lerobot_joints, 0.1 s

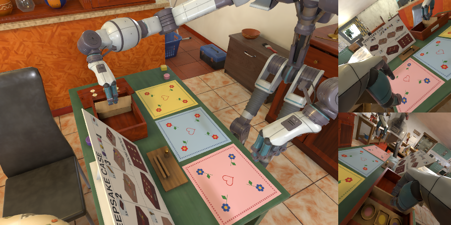R joints 62 51 -32 73 99 -79 -69, 744 -417 110, 1 11 -99, 29 95 11, 0, tips 22 48 153, 29 68 155, 6 68 154. L joints 70 68 -65 132 46 -61 43, 562 202 154, 0 -1 -100, -91 42 0, 32, tips 21 -22 153, 22 -95 155, 8 -55 93. Torso joints 491. Base. Camera 1063 295 695, -50 -55 -67, -74 68 0
{"right_j1.pos": 62.3, "right_j2.pos": 50.9, "right_j3.pos": -32.5, "right_j4.pos": 73.0, "right_j5.pos": 98.8, "right_j6.pos": -79.4, "right_j7.pos": -69.1, "right_grip.pos": 0, "right_thumb_x.pos": 21.5, "right_thumb_y.pos": 47.7, "right_thumb_z.pos": 153.0, "right_index_x.pos": 29.2, "right_index_y.pos": 67.6, "right_index_z.pos": 154.8, "right_middle_x.pos": 5.8, "right_middle_y.pos": 68.0, "right_middle_z.pos": 154.2, "left_j1.pos": 70.1, "left_j2.pos": 67.7, "left_j3.pos": -64.7, "left_j4.pos": 132.4, "left_j5.pos": 45.8, "left_j6.pos": -60.6, "left_j7.pos": 43.2, "left_grip.pos": 27, "left_thumb_x.pos": 21.4, "left_thumb_y.pos": -21.8, "left_thumb_z.pos": 152.8, "left_index_x.pos": 21.6, "left_index_y.pos": -94.7, "left_index_z.pos": 154.7, "left_middle_x.pos": 8.1, "left_middle_y.pos": -54.6, "left_middle_z.pos": 92.8, "t1.pos": 491.1, "forward.pos": 0.0, "left.pos": 0.0, "turn_left.pos": 0.0}

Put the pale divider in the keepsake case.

{"right_j1.pos": 63.8, "right_j2.pos": 50.0, "right_j3.pos": -33.3, "right_j4.pos": 70.8, "right_j5.pos": 98.7, "right_j6.pos": -81.3, "right_j7.pos": -68.5, "right_grip.pos": 0, "right_thumb_x.pos": 23.5, "right_thumb_y.pos": 64.8, "right_thumb_z.pos": 147.4, "right_index_x.pos": 28.8, "right_index_y.pos": 56.7, "right_index_z.pos": 150.6, "right_middle_x.pos": 6.4, "right_middle_y.pos": 62.6, "right_middle_z.pos": 151.3, "left_j1.pos": 70.1, "left_j2.pos": 67.7, "left_j3.pos": -64.7, "left_j4.pos": 132.4, "left_j5.pos": 45.8, "left_j6.pos": -60.6, "left_j7.pos": 43.2, "left_grip.pos": 27, "left_thumb_x.pos": 20.7, "left_thumb_y.pos": -21.4, "left_thumb_z.pos": 152.9, "left_index_x.pos": 21.4, "left_index_y.pos": -95.2, "left_index_z.pos": 154.5, "left_middle_x.pos": 8.1, "left_middle_y.pos": -54.7, "left_middle_z.pos": 93.0, "t1.pos": 491.1, "forward.pos": 0.0, "left.pos": 0.0, "turn_left.pos": 0.0}
